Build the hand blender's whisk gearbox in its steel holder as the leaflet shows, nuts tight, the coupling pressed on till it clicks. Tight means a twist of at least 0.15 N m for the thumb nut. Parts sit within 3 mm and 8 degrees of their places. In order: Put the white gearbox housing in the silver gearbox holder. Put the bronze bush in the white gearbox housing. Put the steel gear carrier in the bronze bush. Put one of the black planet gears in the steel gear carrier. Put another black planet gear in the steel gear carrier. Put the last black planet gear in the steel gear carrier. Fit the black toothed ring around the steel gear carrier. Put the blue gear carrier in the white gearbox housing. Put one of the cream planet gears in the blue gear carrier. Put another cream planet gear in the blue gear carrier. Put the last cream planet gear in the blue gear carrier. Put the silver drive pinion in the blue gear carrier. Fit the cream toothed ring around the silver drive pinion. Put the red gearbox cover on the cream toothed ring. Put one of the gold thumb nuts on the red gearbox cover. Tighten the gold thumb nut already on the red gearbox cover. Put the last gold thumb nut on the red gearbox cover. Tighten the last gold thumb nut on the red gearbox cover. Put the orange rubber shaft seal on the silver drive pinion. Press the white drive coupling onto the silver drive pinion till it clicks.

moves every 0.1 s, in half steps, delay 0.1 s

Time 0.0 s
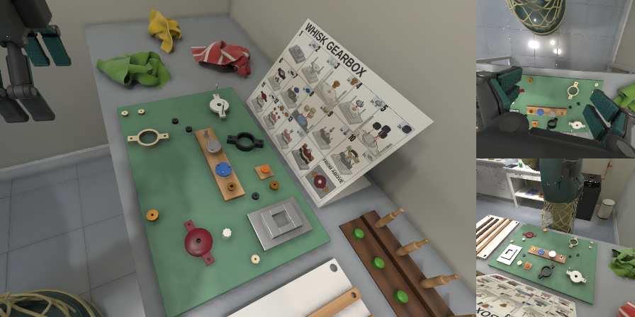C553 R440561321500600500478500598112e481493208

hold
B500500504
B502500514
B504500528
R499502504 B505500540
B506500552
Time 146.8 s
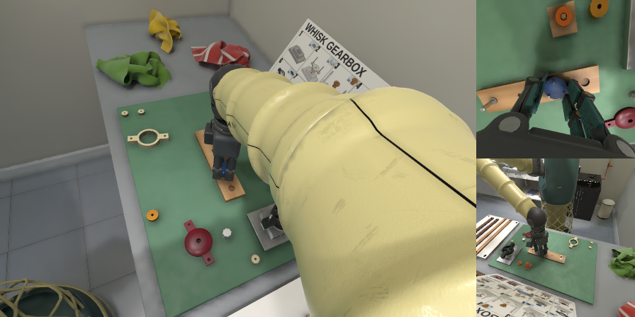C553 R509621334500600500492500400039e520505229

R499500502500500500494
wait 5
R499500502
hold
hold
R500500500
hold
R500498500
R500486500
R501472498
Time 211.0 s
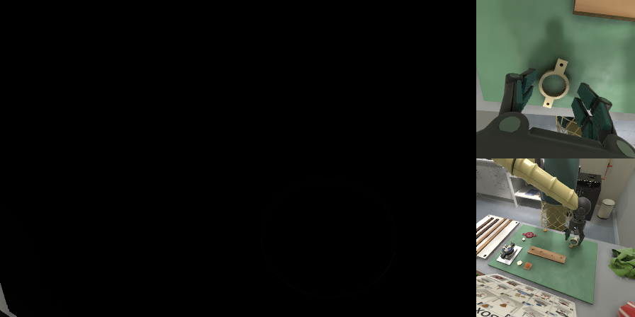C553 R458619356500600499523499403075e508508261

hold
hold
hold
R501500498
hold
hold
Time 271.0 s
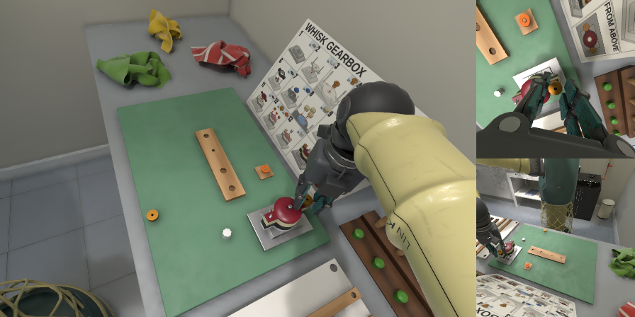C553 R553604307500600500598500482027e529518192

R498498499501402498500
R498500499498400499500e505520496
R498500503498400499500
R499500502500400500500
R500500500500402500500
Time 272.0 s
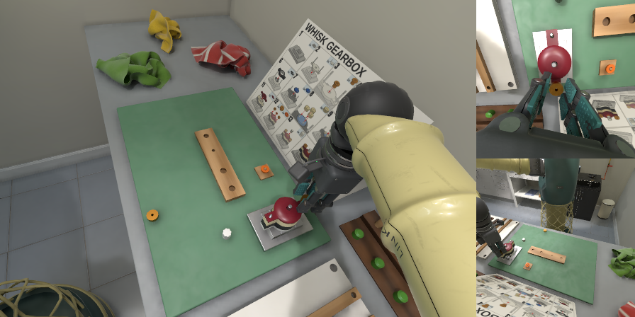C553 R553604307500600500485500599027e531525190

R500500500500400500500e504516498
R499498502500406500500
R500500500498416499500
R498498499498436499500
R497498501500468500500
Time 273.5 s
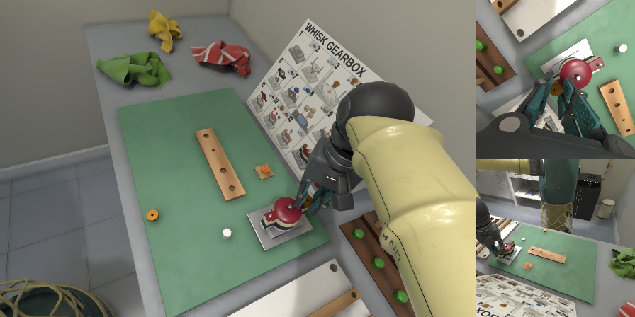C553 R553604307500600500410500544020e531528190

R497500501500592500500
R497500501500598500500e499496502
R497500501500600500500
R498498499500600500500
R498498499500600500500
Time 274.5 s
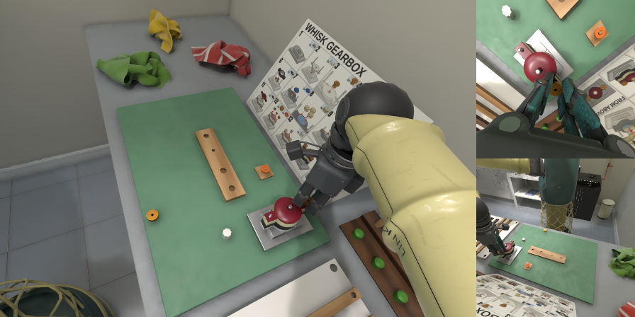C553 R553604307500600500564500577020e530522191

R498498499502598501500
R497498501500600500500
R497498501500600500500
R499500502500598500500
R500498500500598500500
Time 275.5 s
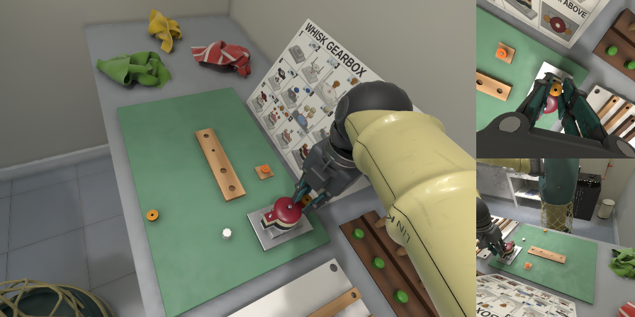C553 R553604307500600500551500414020e528514194

R499498502500604500500
R499498502500604500500
R499498502500604500500
R498498499500604500500
R497496501501604498500e491480506
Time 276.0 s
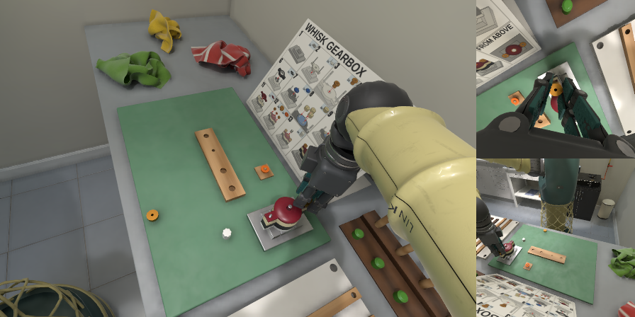C553 R553604307500600500456500410020e526508196

R498496499501602498500
R500498500500592500500
R499498502500578500500
R499498502500546500500
hold
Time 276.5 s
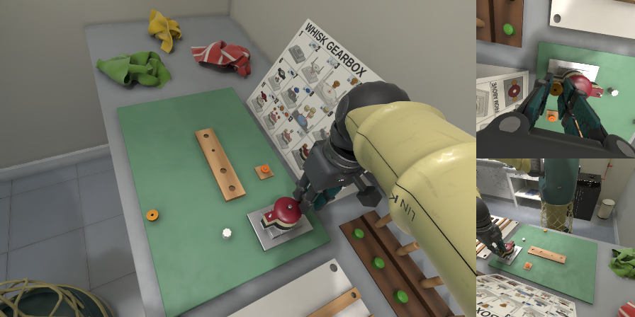C553 R553604307500600499402500478020e524503198

hold
hold
hold
R499496502500500500510
R499496502500500500507
R498498499
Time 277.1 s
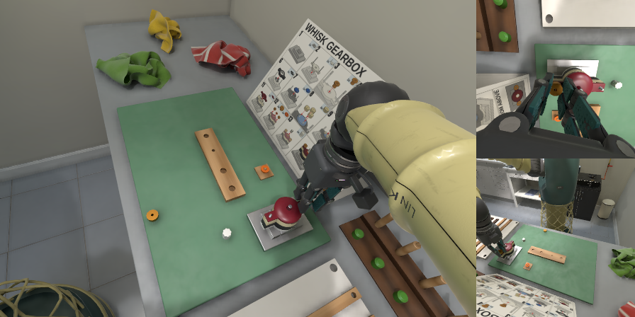C553 R553604307500600500401500485021e523502199

R498500499
hold
hold
R499500502500486500500
R497500501500458500500
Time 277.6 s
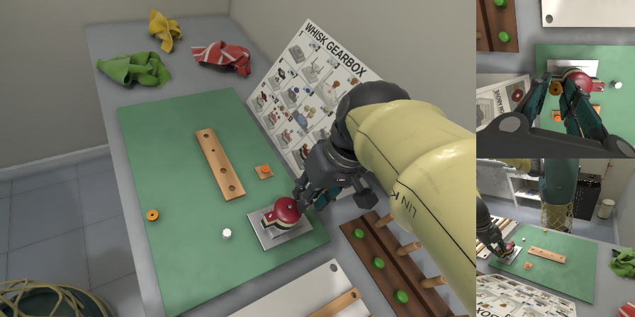C553 R553604307500600500401500483027e523502199

R498500499500430500500
R500500500500410500500
R500500500500400500500
R500500500500396500500
R497500501500394500500
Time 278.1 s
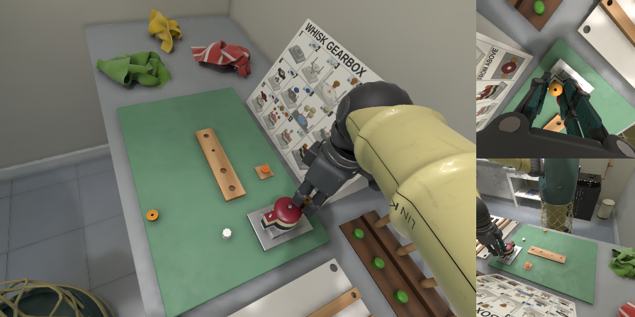C553 R553604307500600500441500419027e525507196

R498500499501394498500
R500500500501396498500
R500500500498398499500e508524491
R497500501498398499500
R499500502500400500500
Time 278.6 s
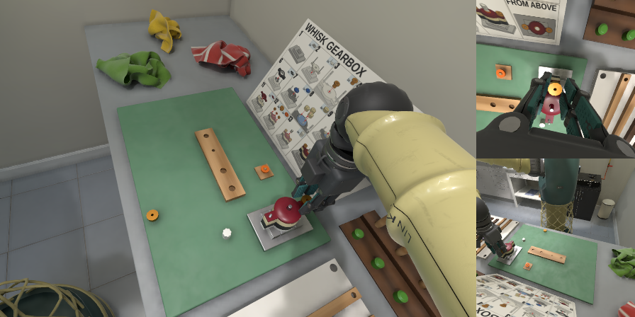C553 R553604307500600500536500407027e528513194

R498500499500400500500
R498498499500400500500
R499498502500402500500
R499500502500402500500
R498500503500400500500
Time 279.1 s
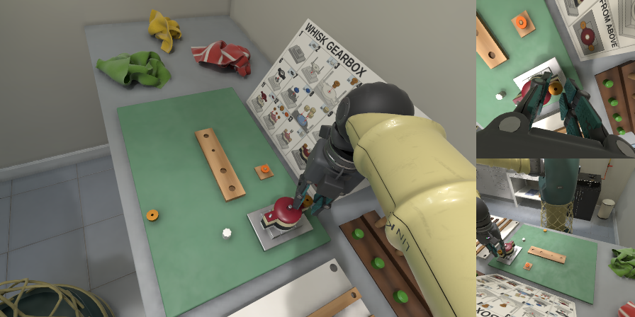C553 R553604307500600500597500476027e529518192

R499500502498402499500
R498498499498402499500e504520493
R498498499500402500500
R501500498500402500500
R500500500500400500500
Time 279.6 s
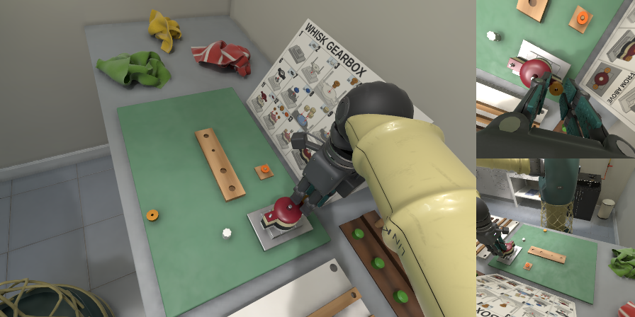C553 R553604307500600500576500565027e530522191

R497500501500400500500
R498498503500402500500
R499498502500402500500
R500500500498400499500
R498500499498400499500
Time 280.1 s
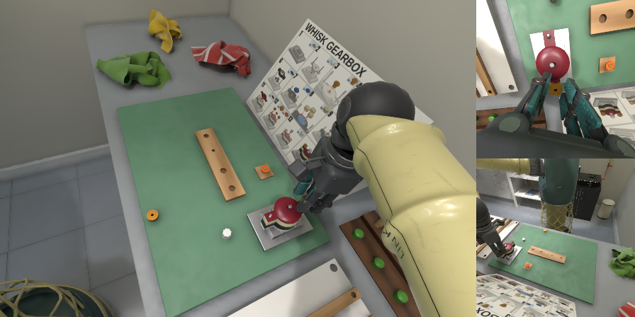C553 R553604307500600500491500600027e531525190

R498500499500402500500
R499500502500402500500
R499498502500406500500e503516495
R499498502500418500500
R498500499500442500500
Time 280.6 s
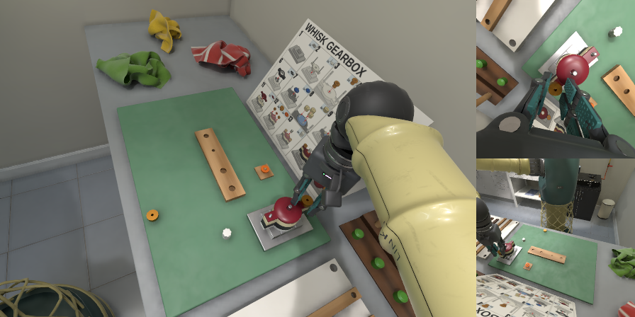C553 R553604307500600500415500553027e531528190

hold
R500500500500494500500
hold
R499500502500500500473
R497498501
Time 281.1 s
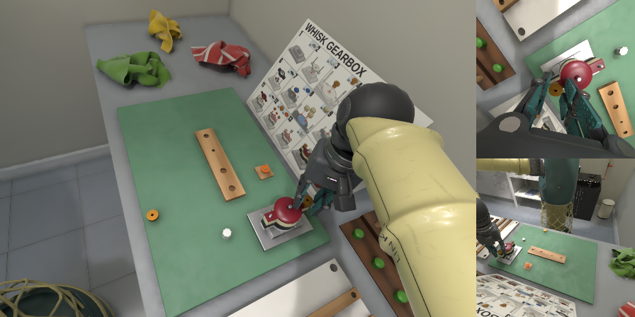C553 R553604307499600500407500536027e532529190

hold
hold
R498498499500518500500
R498498499500546500500
R497498501500572500500
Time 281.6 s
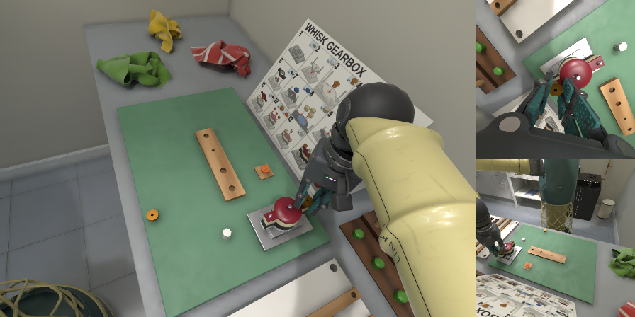C553 R553604307500600500411499546020e532529190

R497498501500590500500
R497498501500600500500
R500498500500600500500
R500498500500602500500e499496504
R498498499500602500500
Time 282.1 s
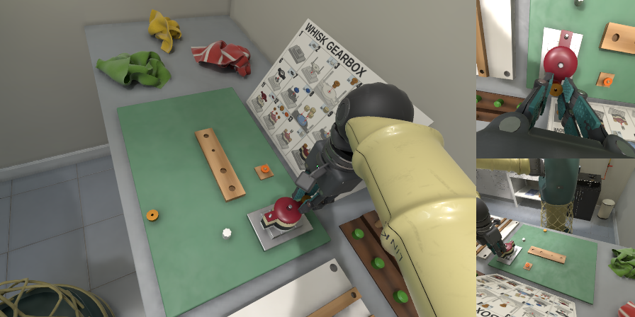C553 R553604307500600500480500598020e531526190

R498498499500600500500
R497498501500600500500
R497498501499602502500
R497498501499602502500
R497498501500600500500
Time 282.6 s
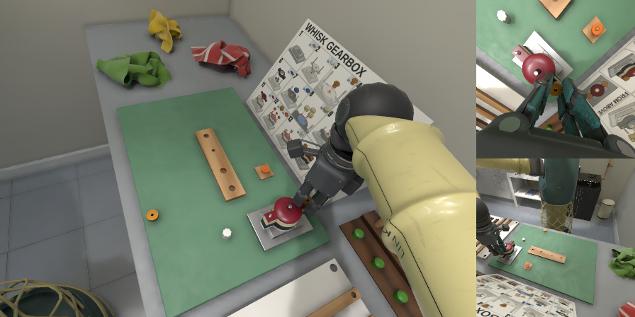C553 R553604307500600500570500572020e530523191

R497498501500600500500
R498498499500602500500
R499498502500602500500e498490503
R499498502500602500500
R497498501500602500500
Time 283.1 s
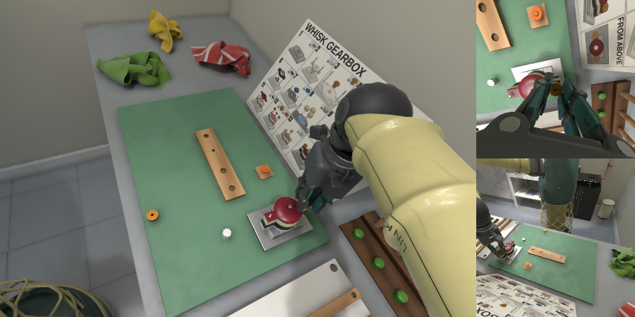C553 R553604307500600500599500483020e529519192

R497496501502602501500
R497496501500602500500
R499498502500602500500
R498498503500602500500
R497496501500602500500e495486504
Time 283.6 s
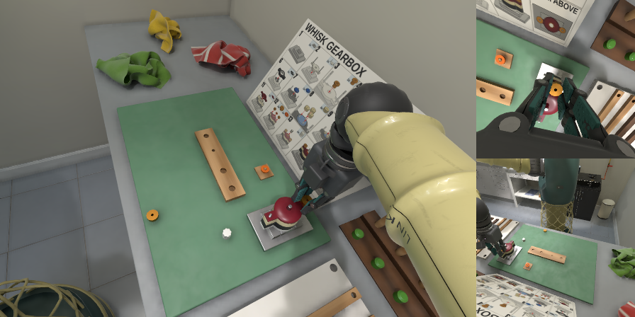C553 R553604307500600500542500409020e528514194

R497496501500596500500
R499498502500586500500
R499498502500562500500
R499498502501530498500
hold
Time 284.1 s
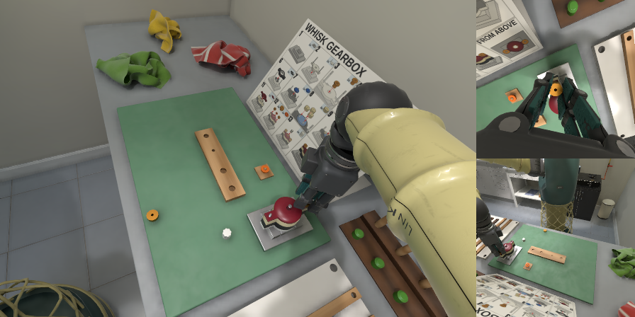C553 R553604307500600500471500404020e527510195

hold
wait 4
R499498502500530500500
R499498502500560500500
R498496499502570501500
R498496499502572501500
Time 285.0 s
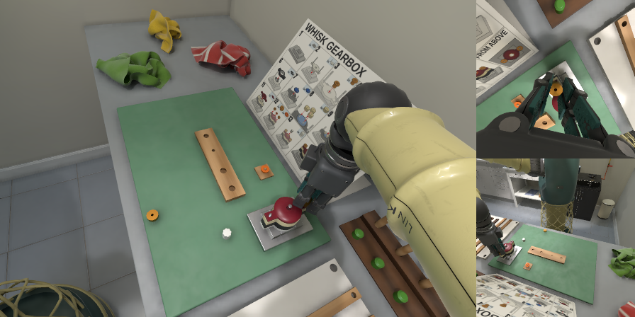C553 R553604307500600499451500413020e526509196

R499498502500572500500
R499498502500566500500
R499498502500542500500
R498496499500518500500
hold
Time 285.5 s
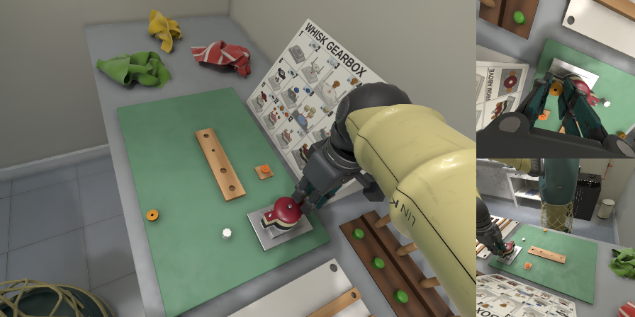C553 R553604307500600500412500452021e525505197

hold
hold
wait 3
R498496499498500499510
R498496499498500499506
hold
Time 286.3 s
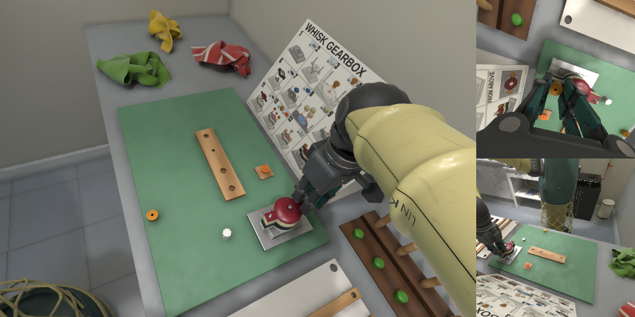C553 R553604307500600500411500454029e524504197

R498498499500500500500
hold
R498500503
R498500503
hold
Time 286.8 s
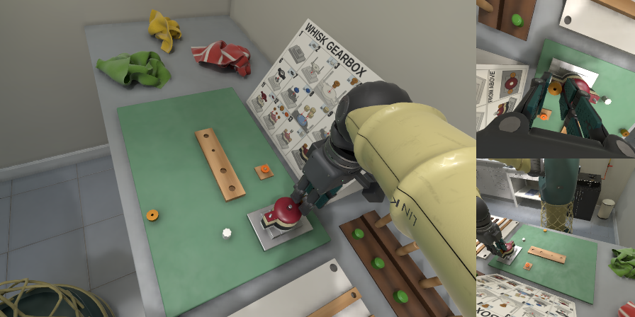C553 R552604307500600500411500454027e524504197

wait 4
R500500500
hold
R499500497
hold
hold
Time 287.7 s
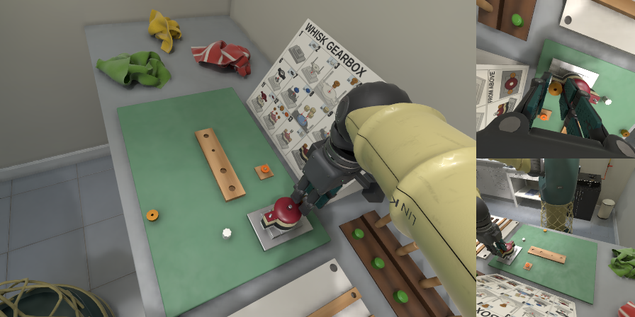C553 R553604307500600500411500454027e524504197

R496482502e500500493
R490466501500498500509
R462470496500490500500
R428484496500482500500
R408494495500476500500
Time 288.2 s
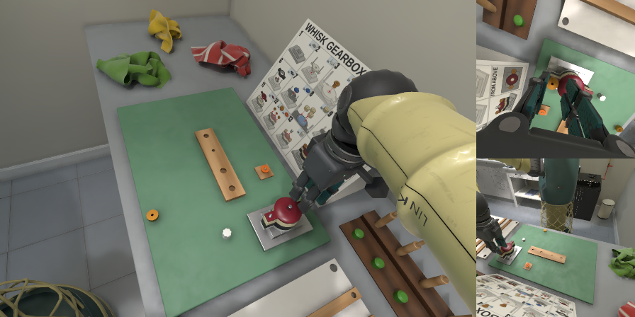C553 R549599306500600500413500451037e524503195

R401502495500474500500
R401510495500474500500
R399520494499474502500
R399526494499474502500
R401528495499474502500e501502510
